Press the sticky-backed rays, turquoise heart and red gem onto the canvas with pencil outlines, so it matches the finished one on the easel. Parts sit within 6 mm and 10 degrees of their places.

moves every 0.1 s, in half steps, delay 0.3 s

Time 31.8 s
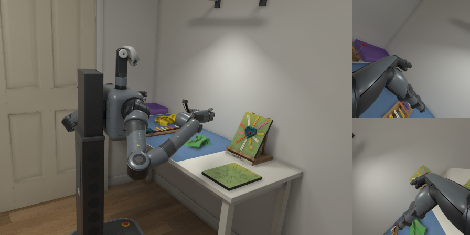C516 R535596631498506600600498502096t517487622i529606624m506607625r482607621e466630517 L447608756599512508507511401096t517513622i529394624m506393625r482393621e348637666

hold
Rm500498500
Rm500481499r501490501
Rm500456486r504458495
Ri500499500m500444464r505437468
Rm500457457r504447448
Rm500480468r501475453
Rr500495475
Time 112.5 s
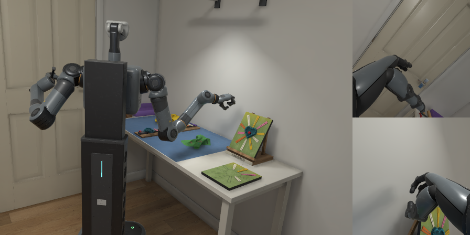C516 R587605715557572539575435511012t517527608i526566609m506544575r487540566e493633635 L313579713542512590590511457096t517513622i529394623m506393625r482393621e342608582

R408530603506488519500e502496534
R411534604497488525500e491496561
R417538603487488534500e487492587
R421542604478490540500e488482601
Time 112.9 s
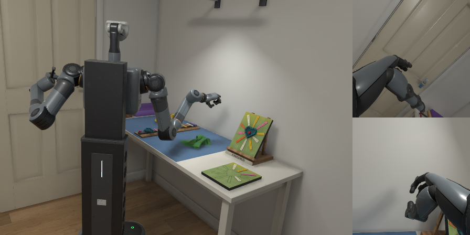C516 R568610738546574549580442513012t517527608i526566609m506544575r487540566e492632641 L313579713542512590590511457096t517513622i529394623m506393625r482393621e342608582

R425548603472490541500e490470609
R430554600468490540500e490460609
R436566599467492536500e490454603
R440576598468494532500
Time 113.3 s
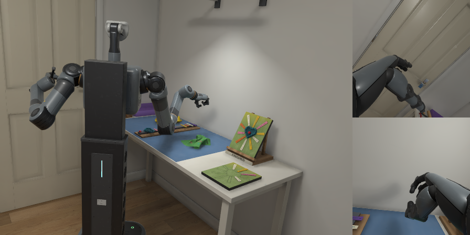C516 R549620760519590540591469526012t517527608i526566609m506544575r487540566e489629662 L313579713542512590590511457096t517513622i529394623m506393625r482393621e342607582

R447592592475494524500
R457602583483496514500
R471602562492498508500
R481592541497498505500
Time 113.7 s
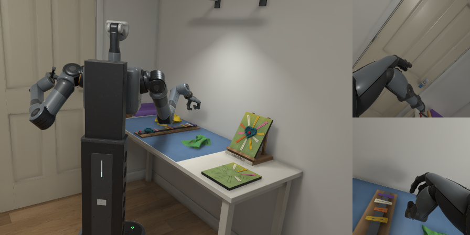C516 R534637781495598519594498535012t517527608i526566609m506544575r487540566e487618682 L313579713542512590590511457096t517513622i529394623m506393625r482393621e343607582

R491578523
R496560511
R501540504
R500520502
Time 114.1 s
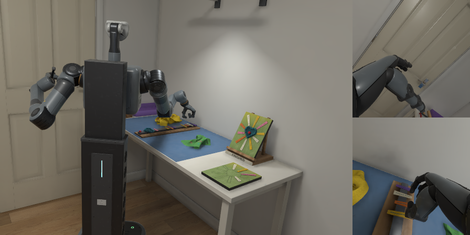C516 R529657791490599513593504537012t517527608i526566609m506544575r487540566e485612689 L313579713542512590590511457096t517513622i529394623m506393625r482393621e343607582

R502506500
hold
hold
R500500500
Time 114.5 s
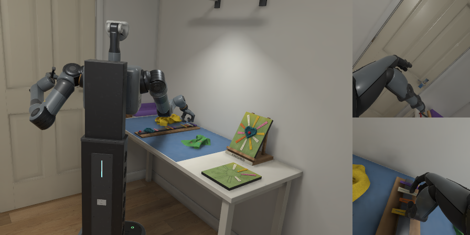C516 R529662791491599514593504536012t517527608i526566609m506544575r487540566e485612689 L313579713542512590590511457096t517513622i529394623m506393625r482393621e342607582

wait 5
R498500498
hold
hold
hold
R498514500
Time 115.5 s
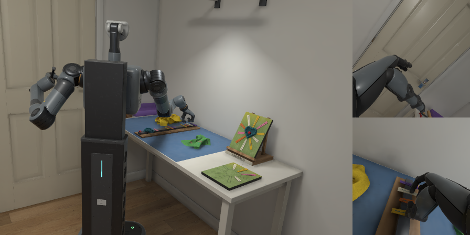C516 R529662791491599514593503536012t517527608i526566609m506544575r487540566e485613689 L313579713542512590590511457096t517513622i529394623m506393625r482393621e342607582

R496526501
R498526500
R500516500
R500512500
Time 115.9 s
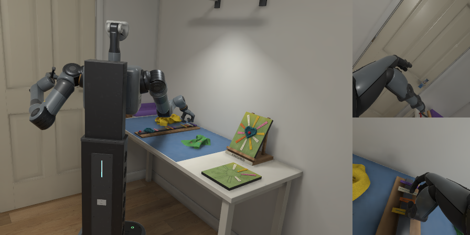C516 R528664791491599514593504536012t517527608i526566609m506544575r487540566e485613689 L313579713542512590590511457096t517513622i529394623m506393625r482393621e342607582

R500512500
hold
Rt500499500
Rt500502501i500497500
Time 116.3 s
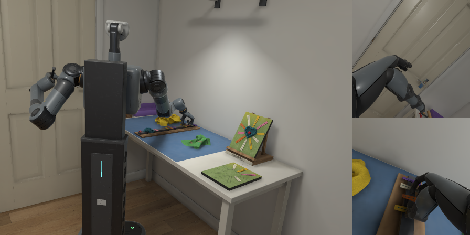C516 R528668791491599514593503537012t517527607i526566609m506544575r487540566e485612689 L313579713542512590590511457096t517513622i529394623m506393625r482393621e342607582

Rt500504501i499495500
Ri499495500
Ri500494499
Rt500502500i500494499
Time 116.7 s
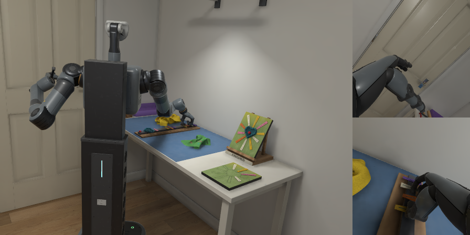C516 R528668791491599514593503537009t517529607i525563609m506544575r487540566e485612689 L313579713542512590590511457096t517513622i529394623m506393625r482393621e343607582

Ri500495500
Rt500502500i500500499
Rt500503500i500501499
Rt500504500
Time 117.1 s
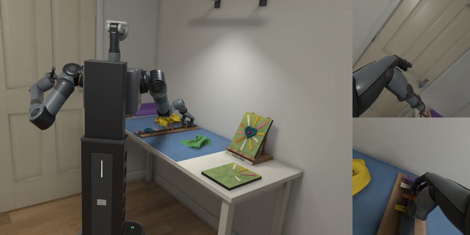C516 R528668792491599514593503536003t518532608i525559609m506544575r487540566e485612689 L313579713542512590590511457096t517513622i529394623m506393625r482393621e343607582

Rt499504500
Rt499504500
Rt500499500
Rt501501499i500497499m500500499
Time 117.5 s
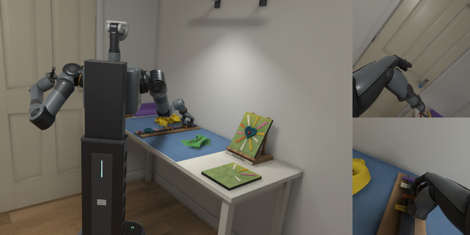C516 R528668791491599514593503536000t518536608i525559609m506544575r487540566e485612689 L313579713542512590590511457096t517513622i529394623m506393625r482393621e343607582

Rt501502498i500496498m500500497r500500497
hold
Rt500504498i499495498m500500497r500500497
Rm500500497r500500497
Rt501505498i500494498m500500497r500500497
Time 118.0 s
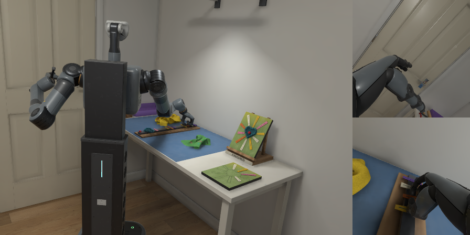C516 R528668791491599514593503536000t518536607i525559608m506544573r487541564e485612689 L313579713542512590590511457096t517513622i529394623m506393625r482393621e342607582

Rm500500497
Rm500500497r500500497
R500494500m500500497
R500486500
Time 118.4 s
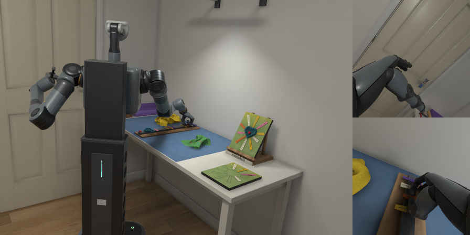C516 R528668791491599514593503536000t517536607i525559609m506544569r487541561e485612689 L313579713542512590590511457096t517513622i529394623m506393625r482393621e342607582

R500474500500498500500m500500497r500501498
R501466496500496500500
R505448485502490498500
R509434469501482496500m500501498r500501499
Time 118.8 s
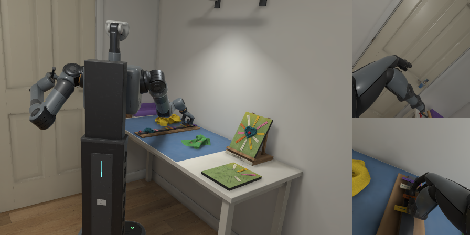C516 R528666791491599514593503537000t517536607i525559609m506544566r487541558e485613689 L313579713542512590590511457096t517513622i529394623m506393625r482393621e342607582

R519422447502470491500
R526418424505458487500
R531424409508450482500e535552400
R533434402512448479500e543544390
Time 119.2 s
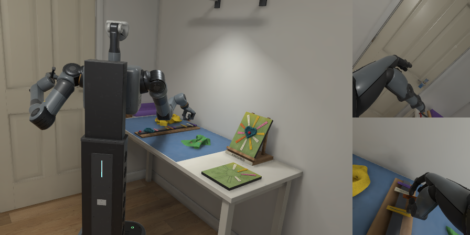C516 R530652785492599515587499549000t517536607i525559609m506545563r487542557e486619681 L313579713542512590590511457096t517513622i529394623m506393625r482393621e342607582

R534444398511446475500
R534454396510446471500
R533462394506446472500
R535466392502446473500
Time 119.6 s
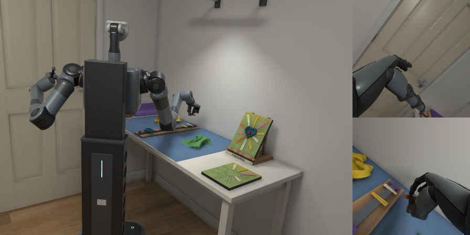C516 R538637764502598522562482577000t517536607i525559609m506545563r486542557e494629658 L313579713542512590590511457096t517513622i529394623m506393625r482393621e342608583

R536468389494444475500
R536474389489446478500
R536478387483446481500
R536482387482446484500
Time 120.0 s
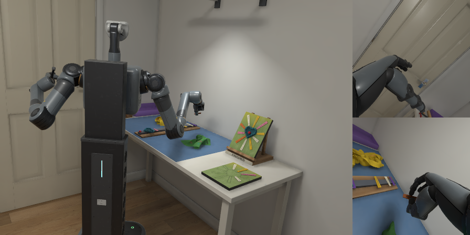C516 R546629741513596526522471593000t517536607i525559609m506545563r486542557e506627632 L313579713542512590590511457096t517513622i529394623m506393625r482393621e342608583

R536486385480448484500e535446420
R535490383480448484500e524450433
R535494381478448486500e517452441
R535500381477450489500
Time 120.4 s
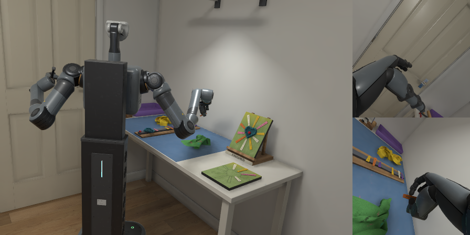C516 R553625717518596521480483597000t517536607i525559609m506545563r486542557e516616611 L313579713542512590590511457096t517513622i529394623m506393625r482393621e342608582

R534504379475452489500
R532508380475452489500
R532514378475452491500
R530518378474454494500
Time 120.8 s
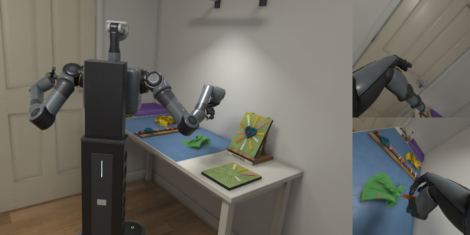C516 R560624691522597513445502583000t517536607i525559609m506545563r486542557e519606599 L313579713542512590590511457096t517513622i529394623m506393625r482393621e343607582

R530524378471456498500
R530528380470458505500
R530536380472458512500e517442474
R528542381473460518500t501505498i500494496r500501500e519436477
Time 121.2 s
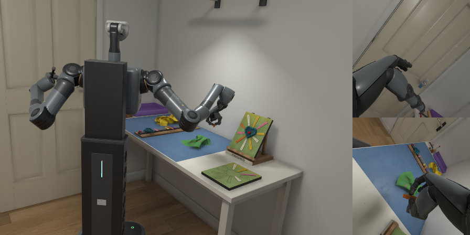C516 R565628665525597504420519557000t517536607i525559609m506545563r486542557e519598590 L313579713542512590590511457096t517513622i529394624m506393625r482393621e343607582

R526548381474462522500
R526554388479466523500e519468502
R523566394484468522500e519462502
R520576399487470517500e518474506
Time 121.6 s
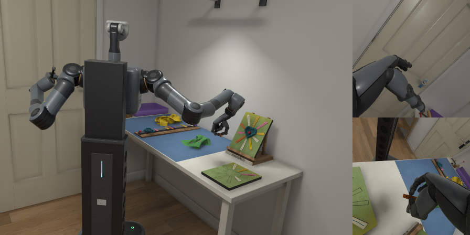C516 R571636640514599491405516527000t517536607i525559609m506545563r486543557e522587586 L313579713542512590590511457096t517513622i529394623m506393625r482393621e343607582

R514576419490476510500
R509574441495482505500
R506564464496488501500
R502552481498494498500
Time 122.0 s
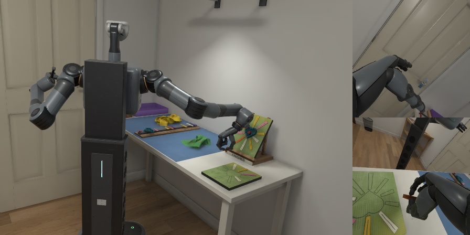C516 R575652619503599485400504504000t517535608i525558608m506545563r486543557e525583587 L313579713542512590590511457096t517513622i529394623m506393625r482393621e342608582

R501534494
R500518498
hold
hold
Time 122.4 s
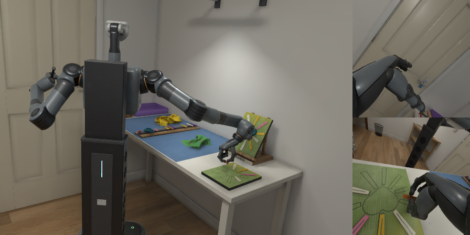C516 R575663613503599483400503499000t517535608i525558608m506545563r486543557e525586590 L313579713542512590590511457096t517513622i529394623m506393625r482393621e342608582

hold
R499516506500498500500
R498530509500496500500
R499528506
R500518502
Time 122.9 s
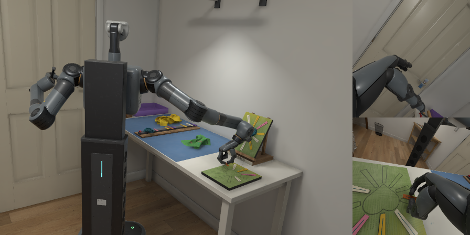C516 R575664614504599483400504499000t517535608i525558608m506545563r486543557e526587590 L313579713542512590590511457096t517513622i529394623m506393625r482393621e342608582

R500514500
R500510500t501504498i500496498
R498510500t500502500i500498500
Rt500500501i500501500
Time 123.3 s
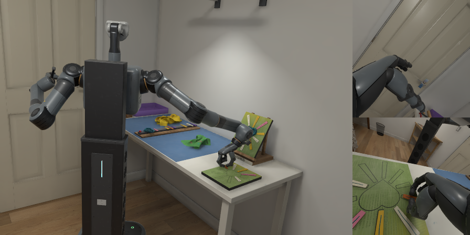C516 R575669615504599483400503497000t517535607i525559608m506545563r486543557e526589592 L313579713542512590590511457096t517513622i529394624m506393625r482393621e342608582

Rt500499501
Rt500497501i500503500
Rt500496501i500503501
Rt500495501i501505501
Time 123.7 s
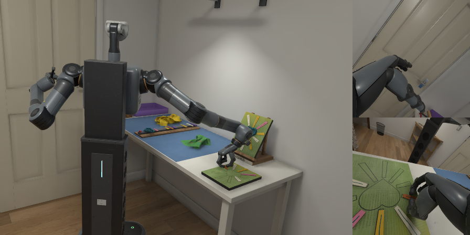C516 R575670615504599483400504497001t517535607i525559608m506545563r486543557e526590592 L313579713542512590590510457096t517513622i529394623m506393625r482393621e342608582

Rt499495502
R500506500t499495502i500506502
Rt499495502
R500504500t499494502i500505502
R500492500
R500482500t499495502
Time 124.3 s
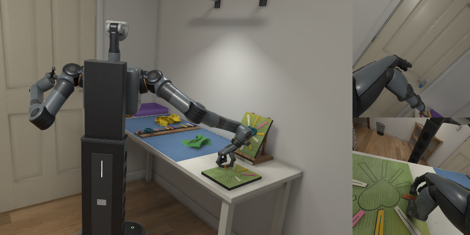C516 R575670615504599483400504497005t517532606i525562607m506545563r486543557e526590593 L312579713542512590590510457096t517513622i529394623m506393625r482393621e342608582

R500484500t501500500i500500501m500498512r500497510
R500492500t501504499i500496499m500498510r500497509
Rt501501499i500499499m500499510r500498508
Rt501503499i500497499m500501502r500500502
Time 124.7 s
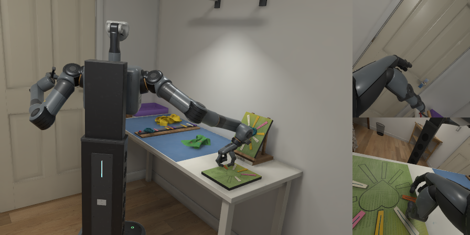C516 R575668615504599484400504497012t516527608i526566609m506544565r487542558e526588591 L313579713542512590590511457096t517513622i529394623m506393625r482393621e342608582

Rt500500501i500498500m500501502r500500501
Rt500503500i500496500r500500501
Ri500496500m500500501
Rt500503500i500496501
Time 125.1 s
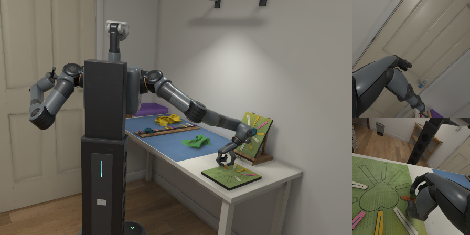C516 R575667615504599484400503497007t518530607i525563608m506544574r487540566e526588591 L313579713542512590590511457096t517513622i529394623m506393625r482393621e342608582

Rt500503500i500496500
Rt500503500i500495500
Rt500503500i500495500
Rt500503500i500495500
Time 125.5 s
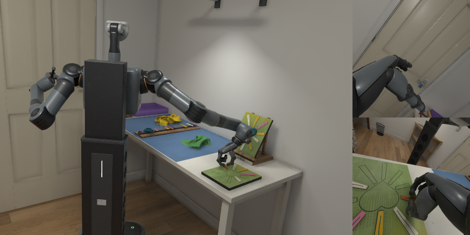C516 R575667615504599484400503497002t518533608i525558609m506544575r487540567e526588591 L313579713542512590590511457096t517513622i529394623m506393625r482393621e342608582

Rt500504500i500495500
Rt500504500
Rt500504500
Rt500504500
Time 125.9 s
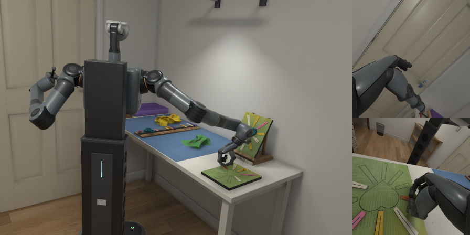C516 R575667615504599484400503497000t518536608i524552609m506544575r487540567e526588591 L313579713542512590590511457096t517513622i529394623m506393625r482393621e342608582

R498506502t500501499i500498499
R497516505t500502498i500497498m500500498r500500498
R499522504m500500497r500500497
R500524502
R500524502t501504499i500496498m500500497r500500497
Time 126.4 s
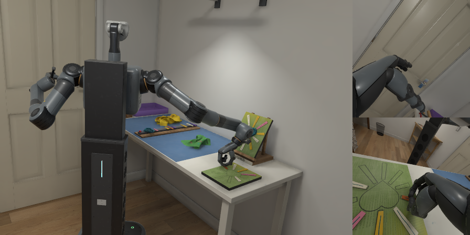C516 R575668615504599483400503497000t517539608i524551609m506544575r487540567e526589592 L313579713542512590590511457096t517513622i529394623m506393625r482393621e342608582

Rt501506499i500495498m500500497r500500497
Rm500500497
Rm500500497r500500497
R500518502m500500497
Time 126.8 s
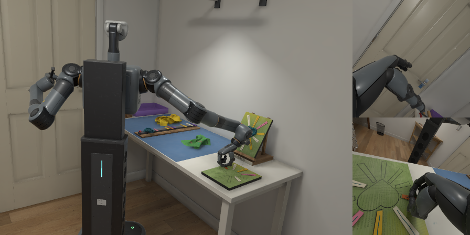C516 R575669615504598483400504497000t518539606i524550607m506544571r487540563e526590593 L312579713542512590590510457096t517513622i529394623m506393625r482393621e342607582

R500506502500500502500
R500490502m500500498r500500498
R501476504t500501500i500501500m500500501r500501500
R503464505500504500500t500493502i501510501m500500505r500500504
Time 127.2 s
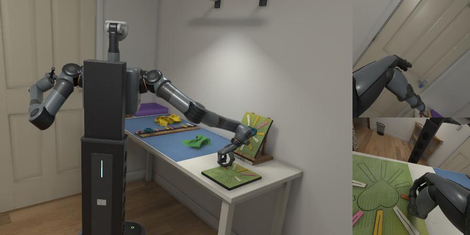C516 R575669615504598483400504497000t518539606i524549607m506544567r487540560e526590592 L312579713542512590590510457096t517513622i529394623m506393625r482393621e342608582

R510450518502512498500t500487502i501515501m500499507r500500507
R521438536503520495500t500487502i501514501m500500506
R534430560504530489500m500500504r500500504
R543430581506540482500t500497499e518484514
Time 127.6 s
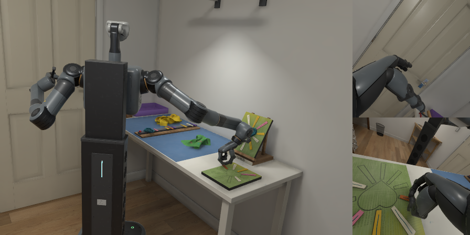C516 R575664617504599483400503499000t517537607i525555608m506544570r487541561e526587591 L313579713542512590590511457096t517513622i529394623m506393625r482393621e342608582

R542432593511546477500
R536440594516548472500
R530448596523548466500
R524456597529548465500
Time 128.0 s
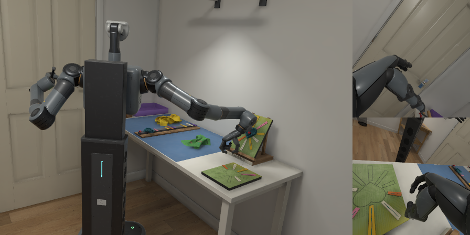C516 R583649631510598485404513524012t517526608i526566609m506544575r487540566e529584594 L313579713542512590590511457096t517513622i529394623m506393625r482393621e342608582

R518462596535548465500
R512466598540548468500
R502468600543546474500
R494470602545546482500
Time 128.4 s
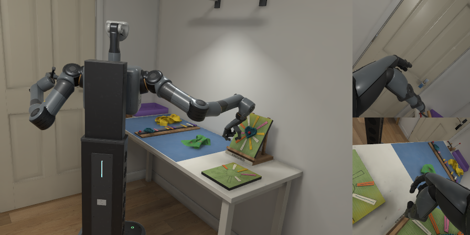C516 R590638652530595495424527559012t517527608i526566609m506544575r487540567e526589591 L313579713542512590590511457096t517513622i529394623m506393625r482393621e342608582

R487472605546548494500
R482476609544548502500
R472480611541548509500
R463484609540548514500
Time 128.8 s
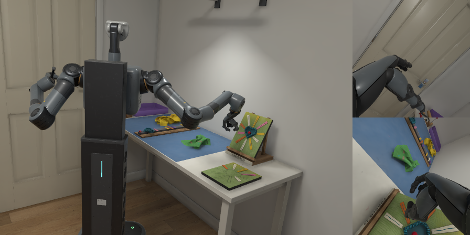C516 R591631673545589510454514588012t517527608i526566609m506544575r487540567e519600592 L313579713542512590590511457096t517513622i529394623m506393625r482393621e342608582

R452488607538546516500
R444490607539544518500
R440494606537542518500
R434498605533542521500e425578603
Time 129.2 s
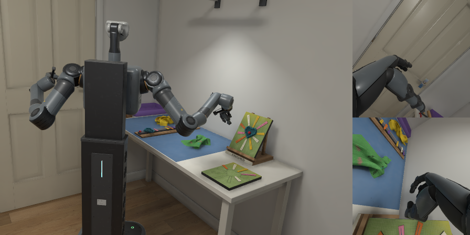C516 R585626697543588520489484598012t517527608i526566609m506544575r487540567e513613601 L313579713542512590590511457096t517513622i529394623m506393625r482393621e342608582

R431500602532540522500e411570614
R426504601530538522500e415552603
R424510599526536523500e439528575
R422514598524536525500e460514558
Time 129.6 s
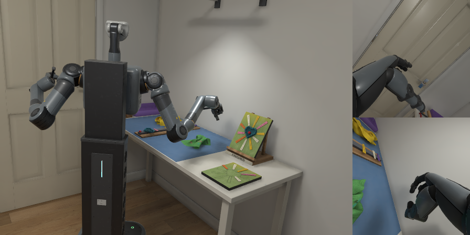C516 R571625719538588530524460588012t517527608i526566609m506544575r487540567e498629622 L313579713542512590590511457096t517513622i529394623m506393625r482393621e342607582

R423518595516534527500e484504557
R423524595507532531500e509496566
R429528596493532534500e511488592
R433532595481532535500e502480618
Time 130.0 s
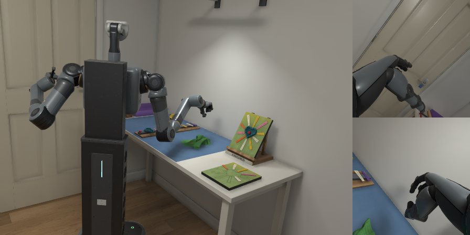C516 R555628741530588537554453569012t517527608i526566609m506544575r487540567e489633637 L313579713542512590590511457096t517513622i529394623m506393625r482393621e342607582

R434538597473532533500e502466629
R437546594468530530500e493452633
R443554591470528523500e479446624
R446566588475526516500
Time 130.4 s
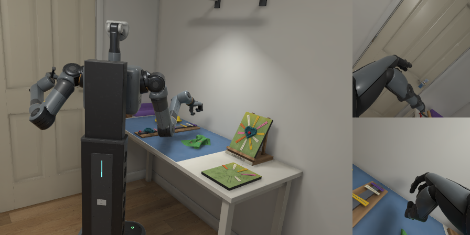C516 R539635762514596524579474556012t517527608i526566609m506544575r487540567e490629661 L313579713542512590590511457096t517513622i529394623m506393625r482393621e342607582

R459572571484520510500
R471572552493514504500
R484566530498508502500
R493552514
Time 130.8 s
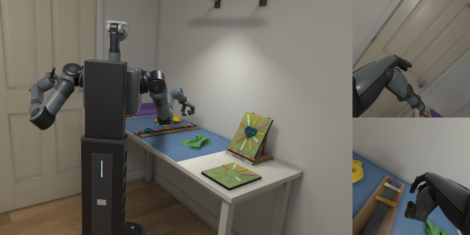C516 R525648780501600502591498542012t517527608i526566609m506544575r487540567e485617684 L313579713542512590590511457096t517513622i529394623m506393625r482393621e342608582

R497536505
R500520502502500500500
R500508500
hold
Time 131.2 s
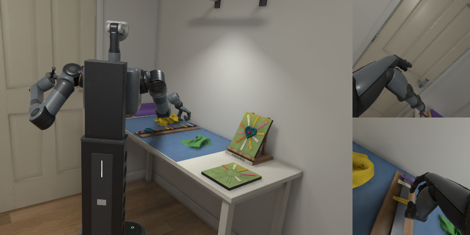C516 R522661786500600500593500537012t517527608i526566609m506544575r487540567e483613689 L313579713542512590590511457096t517513622i529394623m506393625r482393621e342608582

hold
hold
R502514500
R504528499
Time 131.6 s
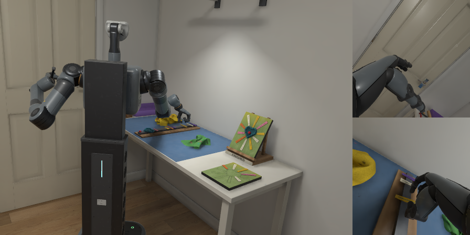C516 R522662786500600500593500537012t517527608i526566609m506544575r487540567e483614688 L313579713542512590590511457096t517513622i529394623m506393625r482393621e342608582

R504528499
R502518500
R500512500
R500512500
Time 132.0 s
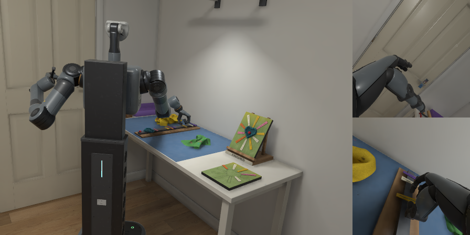C516 R522667786500600500593500537012t517527608i526566609m506544575r487540567e483614688 L313579713542512590590511457096t517513622i529394623m506393625r482393621e342608582

hold
hold
hold
Rt500505500i499495500
